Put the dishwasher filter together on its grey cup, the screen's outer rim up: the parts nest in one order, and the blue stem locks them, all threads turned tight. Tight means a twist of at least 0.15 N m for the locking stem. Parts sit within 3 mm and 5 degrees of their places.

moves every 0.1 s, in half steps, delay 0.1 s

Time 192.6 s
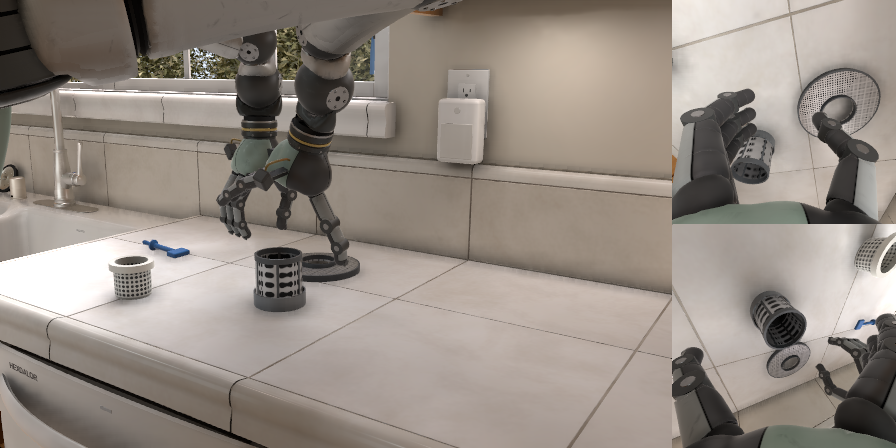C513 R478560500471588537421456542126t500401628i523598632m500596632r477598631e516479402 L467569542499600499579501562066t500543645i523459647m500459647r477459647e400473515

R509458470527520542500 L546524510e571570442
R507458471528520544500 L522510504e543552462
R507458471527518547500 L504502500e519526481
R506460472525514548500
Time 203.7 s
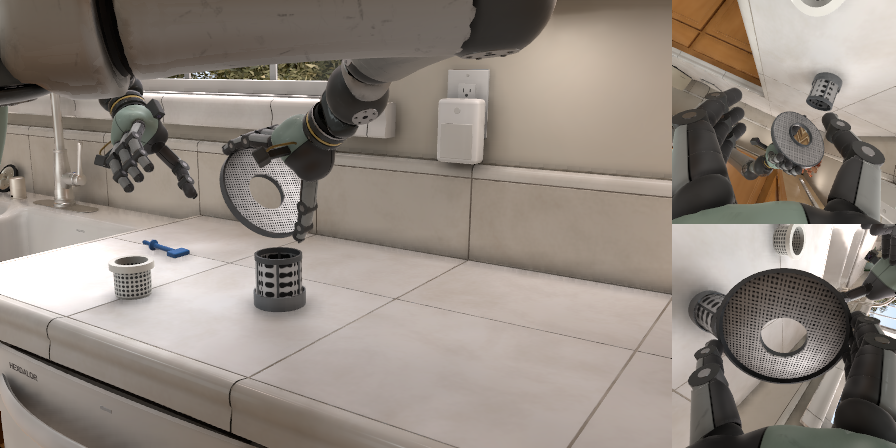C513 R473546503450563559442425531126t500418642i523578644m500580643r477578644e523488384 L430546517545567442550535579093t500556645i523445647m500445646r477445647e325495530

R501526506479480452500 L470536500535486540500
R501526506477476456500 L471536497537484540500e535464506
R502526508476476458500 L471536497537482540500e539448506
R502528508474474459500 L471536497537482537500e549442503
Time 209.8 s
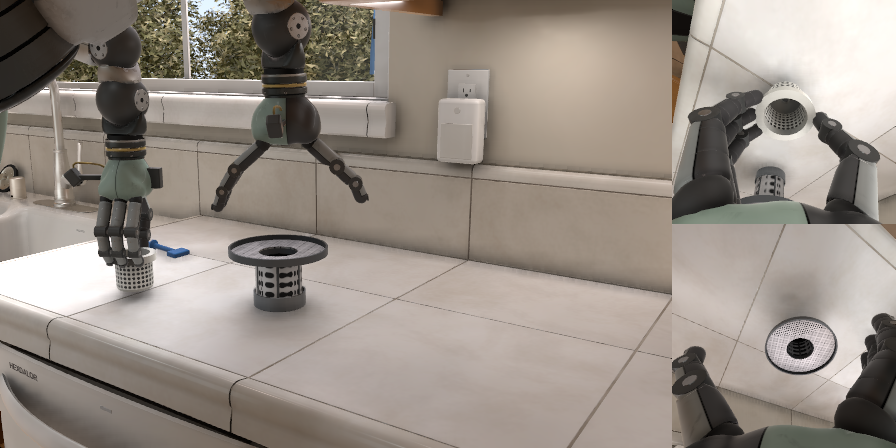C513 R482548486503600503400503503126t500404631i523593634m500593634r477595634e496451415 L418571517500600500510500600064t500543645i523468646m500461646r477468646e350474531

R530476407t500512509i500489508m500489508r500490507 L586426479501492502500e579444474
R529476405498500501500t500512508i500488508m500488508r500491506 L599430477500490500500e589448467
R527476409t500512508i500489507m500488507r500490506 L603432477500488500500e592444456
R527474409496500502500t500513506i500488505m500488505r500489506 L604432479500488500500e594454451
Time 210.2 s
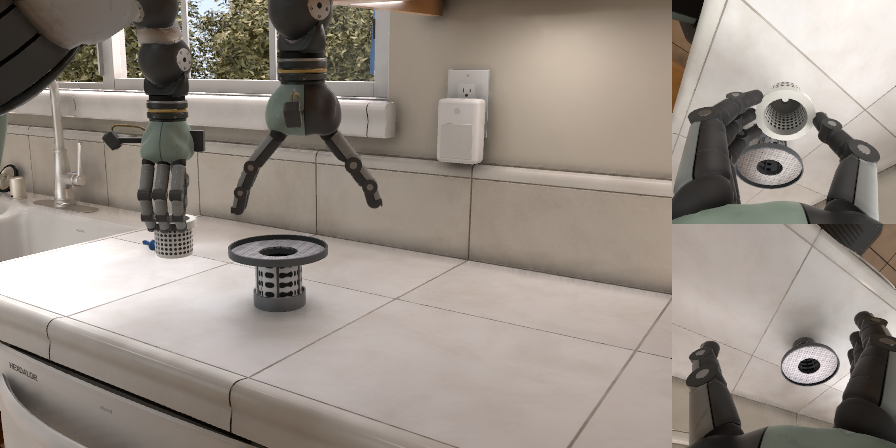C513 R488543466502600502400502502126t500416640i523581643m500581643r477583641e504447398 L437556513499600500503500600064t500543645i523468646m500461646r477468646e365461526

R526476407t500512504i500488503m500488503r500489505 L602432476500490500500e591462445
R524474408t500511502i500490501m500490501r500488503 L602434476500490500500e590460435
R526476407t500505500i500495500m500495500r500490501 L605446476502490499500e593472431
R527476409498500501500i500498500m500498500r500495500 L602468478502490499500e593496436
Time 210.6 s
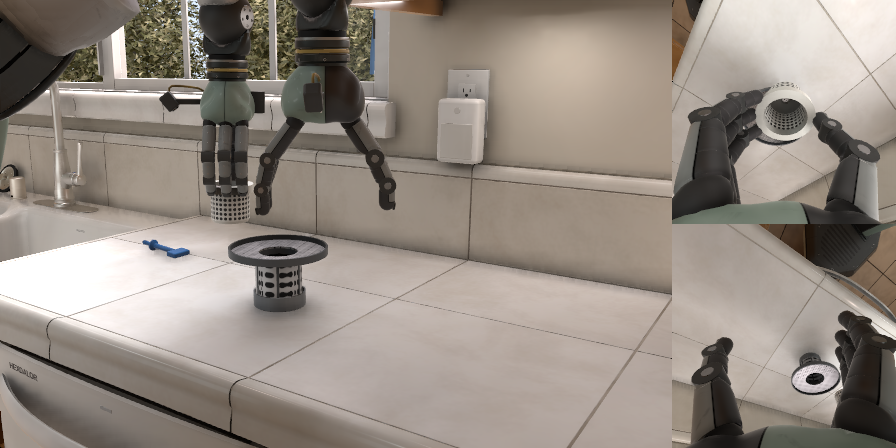C513 R494538446501600501400501502119t500430645i523567647m500567647r477569647e509446378 L460542509499600500495500600064t500543645i523468646m500461646r477468646e385451514

R525476415t500501500r500498500 L575514483501492497500
R522478418r500501500 L545556492499494498500
R514482441t500504502i500497501m500497501r500498501 L516558501
R508486460496500500500t500501500i500499500m500499500r500499500e497504463 L501540502
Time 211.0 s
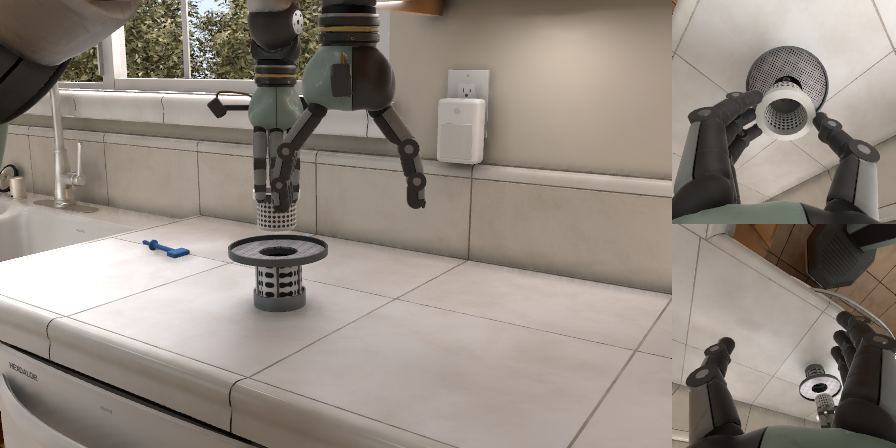C513 R501533428500600502400500502117t500431645i523566647m500566647r477566647e511448357 L475547505499600499490500599064t500543645i523468646m500461646r477468646e401455505

R502490474t500503500e494496480 L494522501
R499492485t500509502i500496501m500496501r500497501e493492490 L493514499
R501496493500500500500t500501500i500500499m500500499r500501500e496494497
Rt500498499i500501499m500501499r500501499 L497500499502500499500
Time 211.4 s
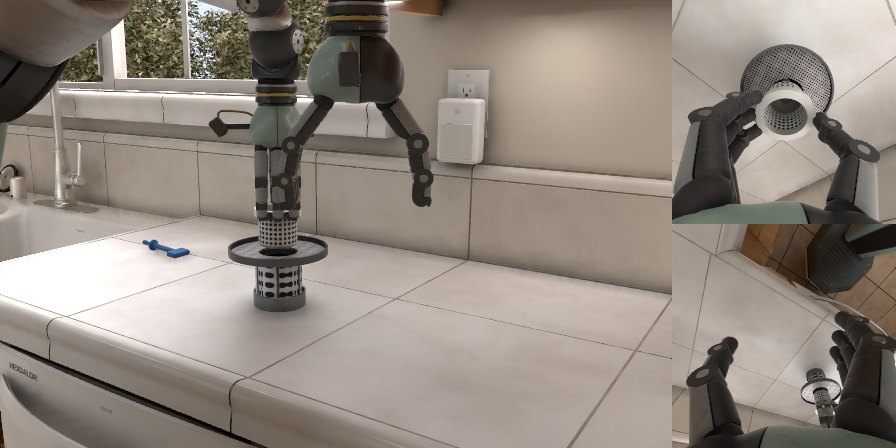C513 R502532423500600500400500502110t500436646i523563647m500563647r477564648e509449350 L475552506499600499489501599064t500543645i523468646m500461646r477468646e403458506

Ri500503499
Ri500502500m500502500
R496498500 L496498500
hold
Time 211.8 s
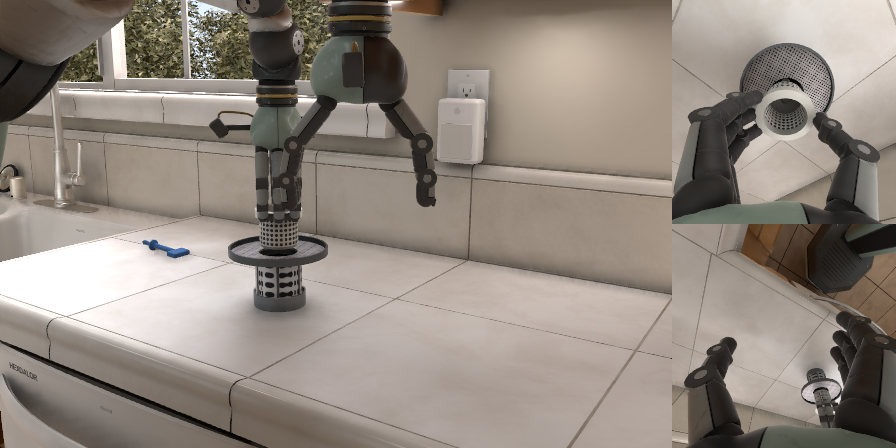C513 R502532423499600500400499502115t500433645i523566646m500565646r477565646e509448350 L475552506500600500490500599064t500543645i523468646m500461646r477468646e403458506

R494498501 L496498500
R492498502 L494498501
L492498502
L494498501
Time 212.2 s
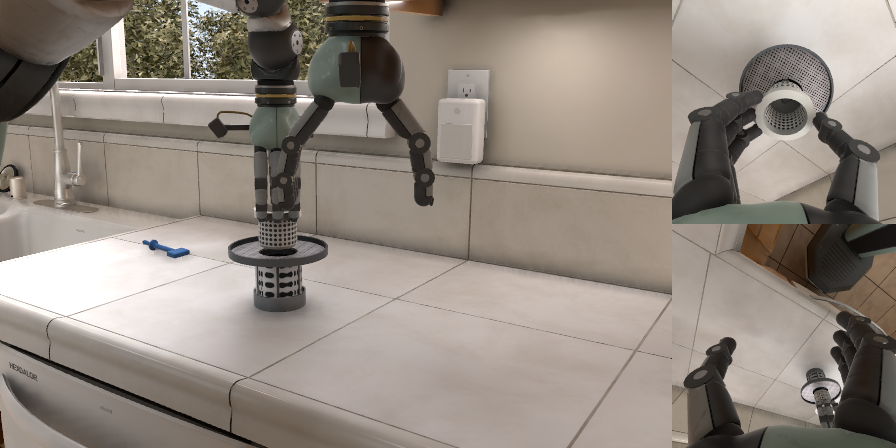C513 R501532423499600500400499502115t500433645i523566647m500566647r477566646e509448350 L475552506500600500489500599064t500543645i523468646m500461646r477468646e402458506

hold
hold
L497500499
L498502501499500498500
L496506502
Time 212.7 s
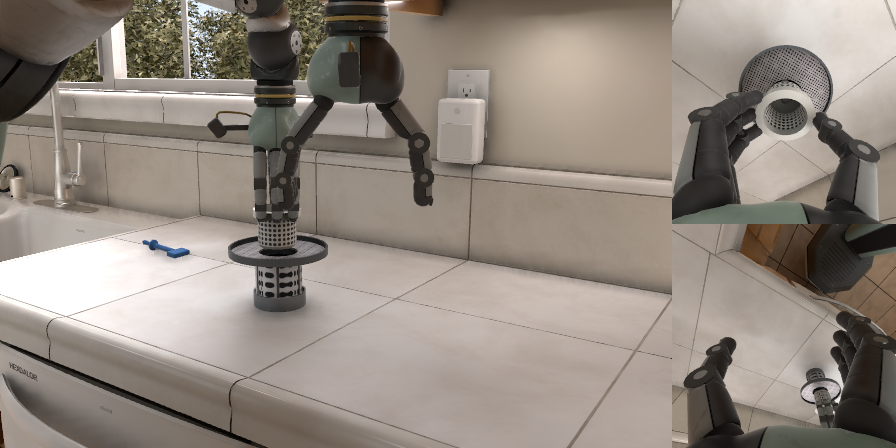C513 R501532423499600500400499502115t500433645i523566647m500566647r477566646e509448350 L475552506500600500489500599064t500543645i523468646m500461646r477468646e402458507

L496508502499500498500
L496510502
L496510502
L497508499
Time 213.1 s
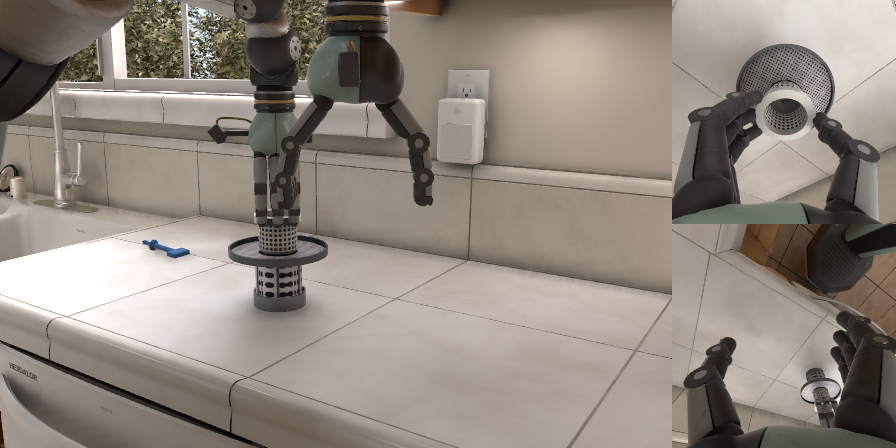C513 R501532423499600500400499502115t500433645i523566647m500566647r477566646e509448350 L475554506501600499490501599064t500543645i523468646m500461646r477468646e402460508

L497508499
L497508499
L496510500
L496508500
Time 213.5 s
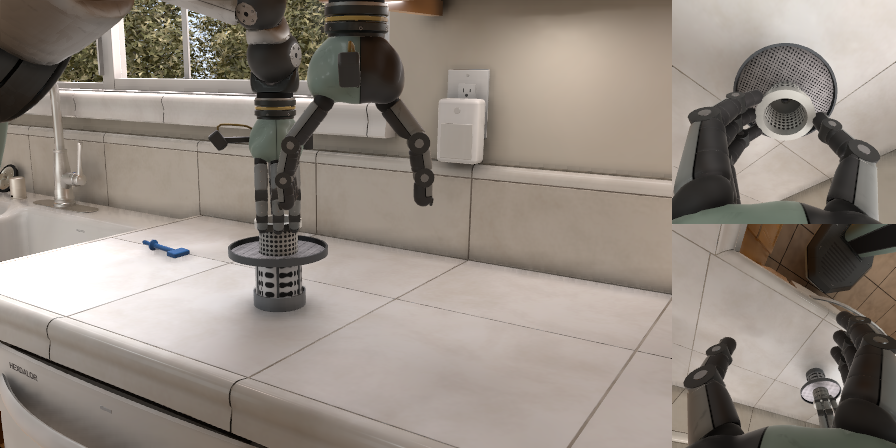C513 R501532423499600500400499502115t500433645i523566647m500566647r477566646e509448350 L475557506501600500489501599064t500543645i523468646m500461646r477468646e402461508

L496508500
L497508499
L497510499
L497510499
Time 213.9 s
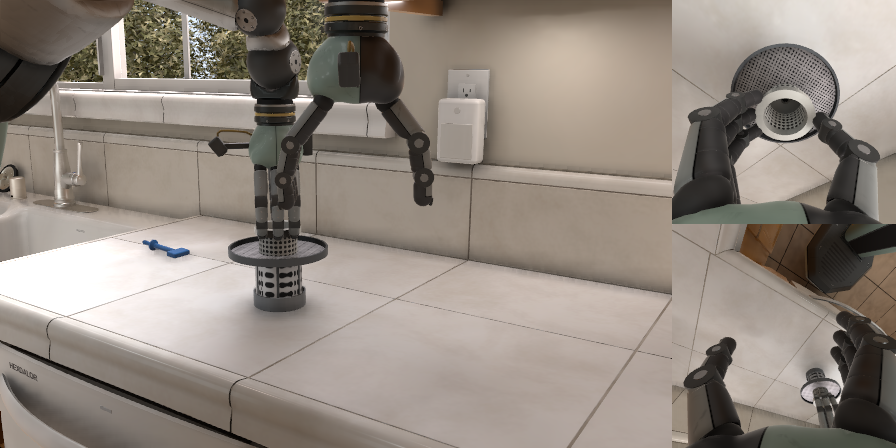C513 R501532423499600500400499502115t500433645i523566647m500566647r477566646e509448350 L475559506501600499489501599064t500543645i523468646m500461646r477468646e402462508

L496510500
L496508500
L495508498
L496508497
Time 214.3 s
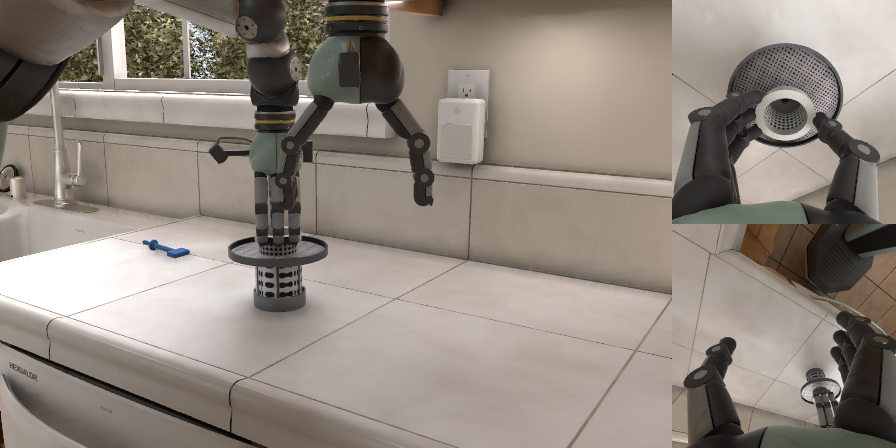C513 R501532423499600500400499502115t500433645i523566647m500566647r477566646e509448350 L475561506501600500489501599064t500543645i523468646m500461646r477468646e403464509

L497508499
L496508500
L496508500
L496510500
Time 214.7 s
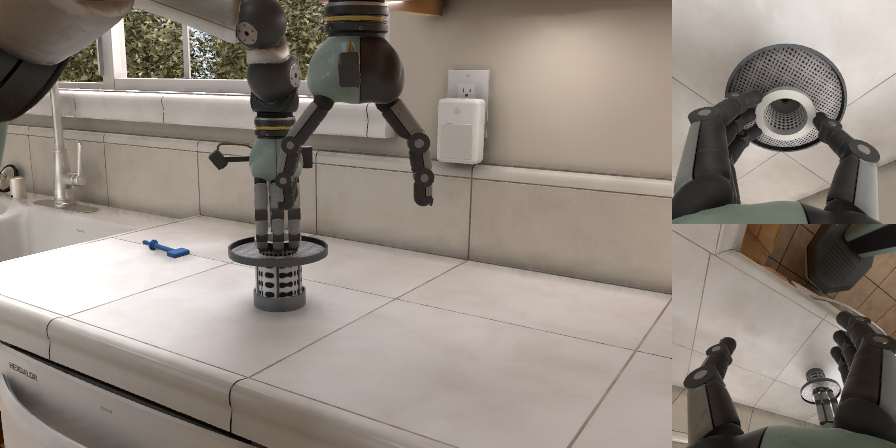C513 R501532423499600500400499502115t500433645i523566647m500566647r477566646e509448350 L475564506501600499489501599064t500543645i523468646m500461646r477468646e403465509

L497510499
L497508499
Li500508500m500513498
L496500500
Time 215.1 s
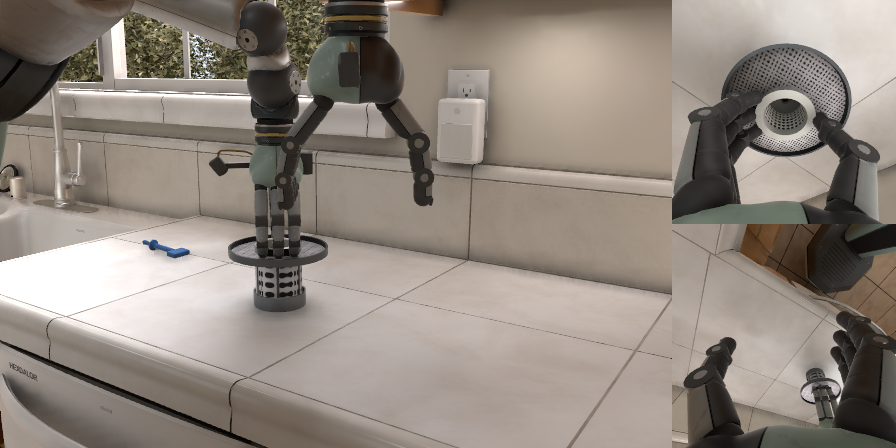C513 R501532423499600500400499502115t500433645i523566647m500566647r477566646e509448350 L475566506501600499489501599064t500543645i523468646m500461646r477468646e404466509

L496498500
hold
hold
hold
L497500499
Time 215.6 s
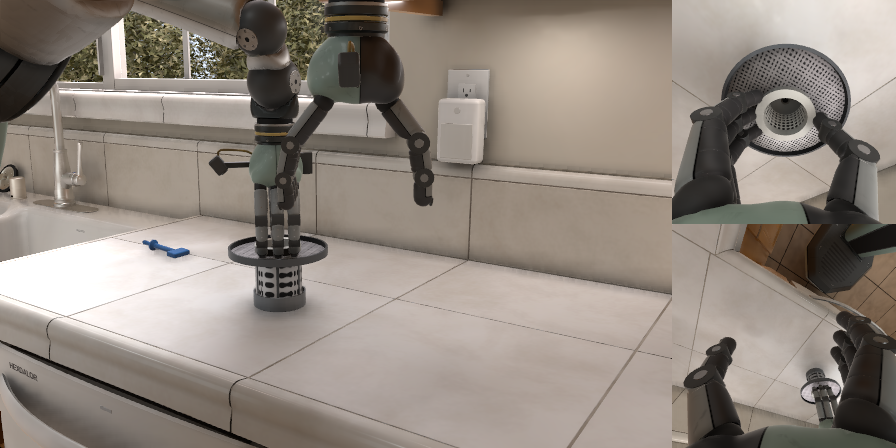C513 R501532423499600500400499502115t500433645i523566647m500566647r477566646e509448350 L475565506501600499489501599064t500543645i523468647m500461646r477468646e403466510

hold
Lt500491499i500504499m500507499r500505499
L496498500t500499500i500500501m500500501r500500501
L496496500t500501500i500499500m500499500r500499500
Li500499500m500499500r500499500
Lt500501500i500499499m500499499r500499499
Li500499500m500499500r500499500
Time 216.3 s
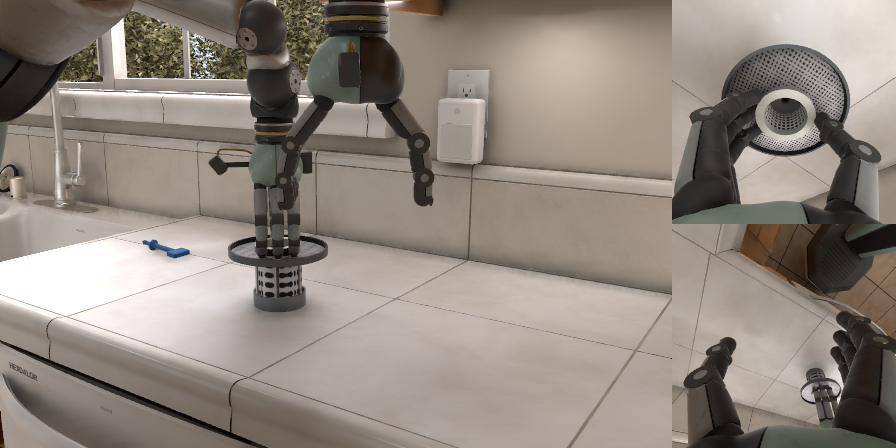C513 R501532423499600500400499502115t500433645i523566647m500566647r477566646e509448350 L475565506501600499489501599068t500545645i523467647m500460647r477466647e403466510

L497496499t500505500i500494500m500495500r500495500
Lt500509500i500488500m500492500r500488500
L497490499t500511500i500483499m500490500r500485500
L496480502t500507500m500493500r500488500
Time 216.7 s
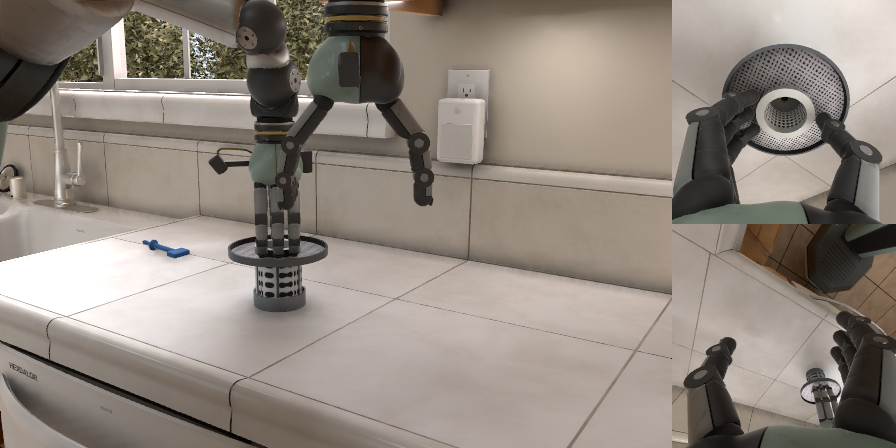C513 R501532423499600500400499502115t500433645i523566647m500566647r477566646e509448350 L475565506501600500489501599076t500549645i523462647m500455647r477461647e403466510

L486462512500490500500t500502500m500497500
L471448531500472500500t500499500i500497500
L452454555500452500500t500491500i500505500m500504500r500505500
L433482574498434501500t500488500i500509500m500507500r500509500
